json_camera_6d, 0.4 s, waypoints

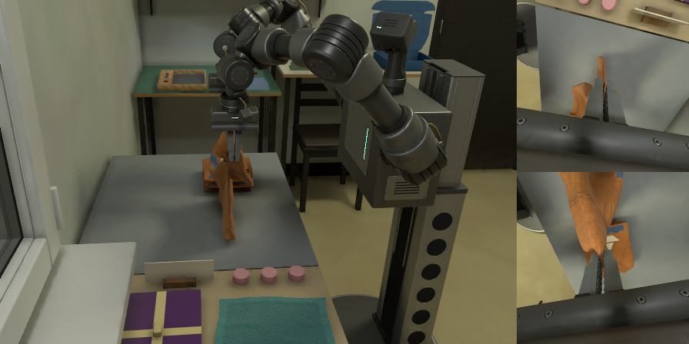R -95 -177 1484, -3 90 44, -99 2 -12, 5. L -60 -40 1200, -3 90 43, -99 2 -11, 3. Base. Camera 770, 3 -90 -43
{"right": {"position": [-0.095, -0.177, 1.484], "rotation": [0.115, 0.436, -0.892, -0.993, 0.024, -0.116], "gripper": 0.005}, "left": {"position": [-0.060, -0.040, 1.200], "rotation": [0.106, 0.433, -0.895, -0.994, 0.017, -0.109], "gripper": 0.003}, "base": [0.000, 0.000, 0.000]}

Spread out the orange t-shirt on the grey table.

{"right": {"position": [-0.093, -0.217, 1.465], "rotation": [0.115, 0.437, -0.892, -0.993, 0.024, -0.116], "gripper": 0.007}, "left": {"position": [-0.058, -0.081, 1.181], "rotation": [0.107, 0.433, -0.895, -0.994, 0.017, -0.111], "gripper": 0.000}, "base": [0.000, 0.000, 0.000]}
